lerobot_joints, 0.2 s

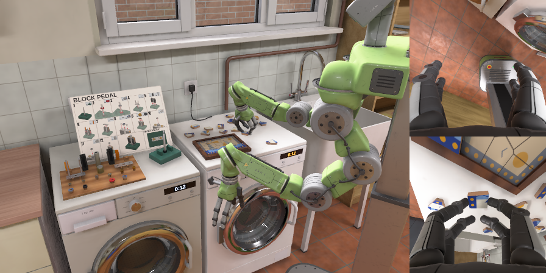R joints -1 12 65 30 100 143 123, 572 -282 911, -7 -38 -92, 99 -11 -3, 31, tips 19 -22 147, 18 25 146, -18 12 144, -18 -13 144. L joints 11 -38 65 84 57 -144 135, 380 257 811, 0 0 -100, 0 -100 0, 126, tips 18 74 147, 18 -74 147, -18 -74 147, -18 74 147. Torso joints 669. Base. Camera -82 1109 1603, 50 -75 -43, -83 -55 -1
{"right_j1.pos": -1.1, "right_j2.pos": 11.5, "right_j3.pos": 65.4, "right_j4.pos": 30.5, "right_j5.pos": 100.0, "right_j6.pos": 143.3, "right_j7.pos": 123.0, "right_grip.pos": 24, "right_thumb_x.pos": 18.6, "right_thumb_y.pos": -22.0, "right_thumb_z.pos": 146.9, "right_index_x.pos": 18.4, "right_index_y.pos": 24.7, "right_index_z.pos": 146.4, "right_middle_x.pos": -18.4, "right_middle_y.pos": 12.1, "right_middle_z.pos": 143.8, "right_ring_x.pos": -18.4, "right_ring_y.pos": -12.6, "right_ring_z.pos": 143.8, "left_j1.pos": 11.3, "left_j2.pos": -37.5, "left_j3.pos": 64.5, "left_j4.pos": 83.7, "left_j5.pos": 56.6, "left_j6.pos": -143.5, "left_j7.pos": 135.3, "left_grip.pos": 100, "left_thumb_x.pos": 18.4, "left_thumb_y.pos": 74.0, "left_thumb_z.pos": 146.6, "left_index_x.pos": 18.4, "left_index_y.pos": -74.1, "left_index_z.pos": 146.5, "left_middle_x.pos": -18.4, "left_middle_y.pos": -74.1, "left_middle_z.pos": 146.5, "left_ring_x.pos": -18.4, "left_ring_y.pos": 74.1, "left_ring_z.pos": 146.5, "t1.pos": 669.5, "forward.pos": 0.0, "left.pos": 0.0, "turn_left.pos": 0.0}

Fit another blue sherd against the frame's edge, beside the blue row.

{"right_j1.pos": -4.4, "right_j2.pos": 5.1, "right_j3.pos": 70.0, "right_j4.pos": 33.9, "right_j5.pos": 107.5, "right_j6.pos": 134.5, "right_j7.pos": 109.3, "right_grip.pos": 12, "right_thumb_x.pos": 18.6, "right_thumb_y.pos": -11.0, "right_thumb_z.pos": 143.9, "right_index_x.pos": 18.4, "right_index_y.pos": 8.7, "right_index_z.pos": 142.5, "right_middle_x.pos": -18.4, "right_middle_y.pos": 8.1, "right_middle_z.pos": 142.8, "right_ring_x.pos": -18.4, "right_ring_y.pos": -8.6, "right_ring_z.pos": 142.8, "left_j1.pos": 11.3, "left_j2.pos": -37.1, "left_j3.pos": 63.6, "left_j4.pos": 84.1, "left_j5.pos": 56.4, "left_j6.pos": -143.3, "left_j7.pos": 135.1, "left_grip.pos": 100, "left_thumb_x.pos": 18.4, "left_thumb_y.pos": 74.0, "left_thumb_z.pos": 146.6, "left_index_x.pos": 18.4, "left_index_y.pos": -74.1, "left_index_z.pos": 146.5, "left_middle_x.pos": -18.4, "left_middle_y.pos": -74.1, "left_middle_z.pos": 146.5, "left_ring_x.pos": -18.4, "left_ring_y.pos": 74.1, "left_ring_z.pos": 146.5, "t1.pos": 671.5, "forward.pos": 0.1, "left.pos": 0.2, "turn_left.pos": 0.0}
